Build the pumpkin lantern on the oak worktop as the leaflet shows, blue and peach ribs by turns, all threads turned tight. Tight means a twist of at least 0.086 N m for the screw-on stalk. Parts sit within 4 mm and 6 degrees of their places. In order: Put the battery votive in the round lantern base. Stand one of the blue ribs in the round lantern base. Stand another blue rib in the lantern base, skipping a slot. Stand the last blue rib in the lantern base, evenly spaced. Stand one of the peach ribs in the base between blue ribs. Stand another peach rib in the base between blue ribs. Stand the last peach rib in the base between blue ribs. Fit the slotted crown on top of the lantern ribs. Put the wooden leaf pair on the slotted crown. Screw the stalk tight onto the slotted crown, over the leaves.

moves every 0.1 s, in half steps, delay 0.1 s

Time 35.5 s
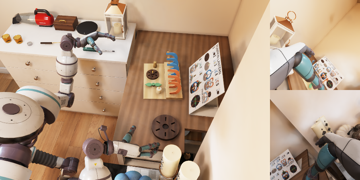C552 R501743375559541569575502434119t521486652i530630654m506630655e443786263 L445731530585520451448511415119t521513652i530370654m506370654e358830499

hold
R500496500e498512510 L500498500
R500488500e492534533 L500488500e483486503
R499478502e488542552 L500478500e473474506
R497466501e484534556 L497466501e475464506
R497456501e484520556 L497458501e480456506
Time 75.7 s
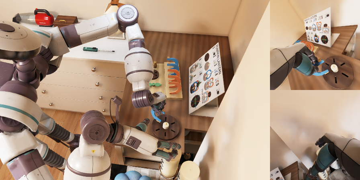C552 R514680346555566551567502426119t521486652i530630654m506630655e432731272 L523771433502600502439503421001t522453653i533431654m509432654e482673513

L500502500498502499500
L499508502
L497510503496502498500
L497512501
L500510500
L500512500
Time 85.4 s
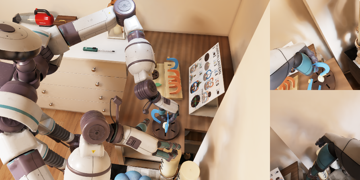C552 R514680346555566551567502426119t521486652i530630654m506630655e432731272 L534761410503600501400503505001t521452653i534431655m509430654e479668518

L500530500e503518499
hold
hold
hold
hold
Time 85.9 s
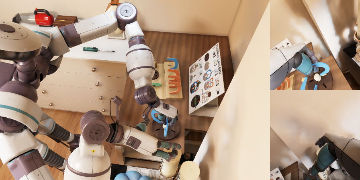C552 R514679346555566551567502426119t521486652i530630654m506630655e432731272 L533769410503600500400503506001t521452653i534431655m509430654e480673517

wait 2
L501502498
L501508498499502497500
L501512498498502495500
L500512500
L501510498499500497500
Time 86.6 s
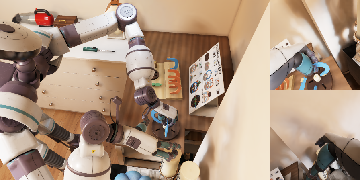C552 R514680346554566551567502426119t521486652i530630654m506630655e432731272 L534770409505600499400505507001t521452653i534431655m509430654e480674517

L499512497
L498512499
L500512500
L500512500
L500512500
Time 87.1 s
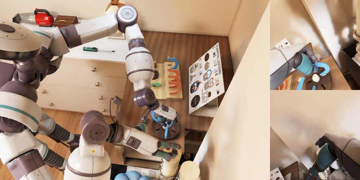C552 R514680346555566551567502426119t521486652i530630654m506630655e432731272 L534773409506600499400506507001t521452653i534431655m509430654e481677517

L500510500
L500510500e501500498
L500508500
hold
hold
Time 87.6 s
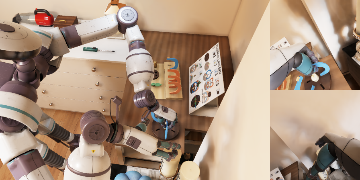C552 R514679346555566551567502426119t521486652i530630654m506630655e432731272 L534776409506600499400506507001t521452653i534431655m509430654e481678516

hold
L502502501
L502500501t501492498i499505498m500504498
Lt500497499i500502499m500501499
L499500502t500501500i500499500m500499500
hold
